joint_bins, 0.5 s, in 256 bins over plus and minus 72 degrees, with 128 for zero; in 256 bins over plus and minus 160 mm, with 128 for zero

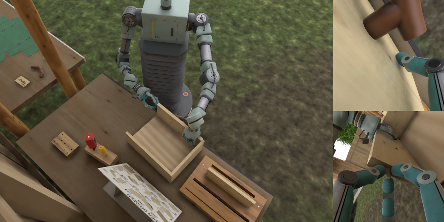R joints 4 16 -22 115 73 -42 149, 474 0 878, 60 79 -9, -5 -7 -100, 12, tips 0 -14 146, 13 7 147, -12 7 146. L joints 72 18 -67 39 99 -106 15, 657 239 821, 1 0 -100, -80 60 0, 10, tips 0 20 146, 4 -9 140, -5 -8 140. Torso joints 352. Base. Camera 1274 145 2141, -52 -5 -86, -13 99 2

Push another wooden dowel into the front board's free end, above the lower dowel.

125 132 129 130 131 130 125 24 128 128 128 128 128 128 128 128 128 128 128 128 128 128 128 128 78 128 128 128 128 128 128 128 128 128 128 128 128 128
